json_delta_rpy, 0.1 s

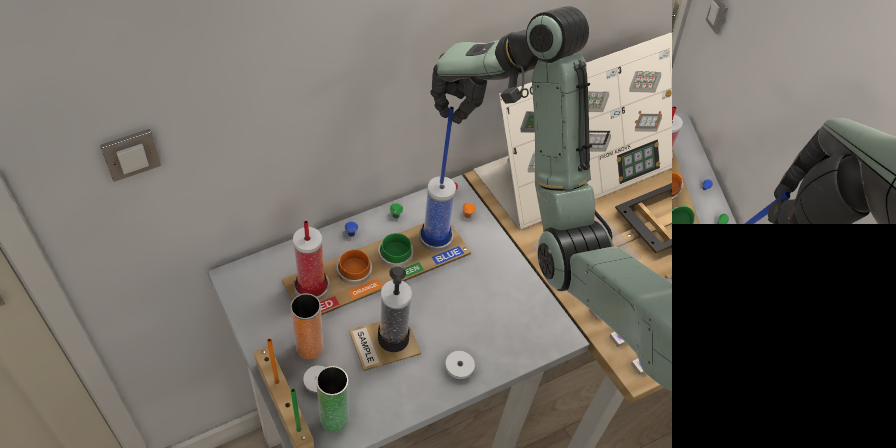R 720 111 370, 6 5 -100, 73 68 8, 0, tips 19 47 149, 21 70 150, 8 53 78, -13 51 69. Camera -217 495 1339, 60 -11 -79, -21 -98 -2

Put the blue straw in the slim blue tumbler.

{"arm": {"position": {"x": -1.0, "y": 0.4, "z": -1.7}}}
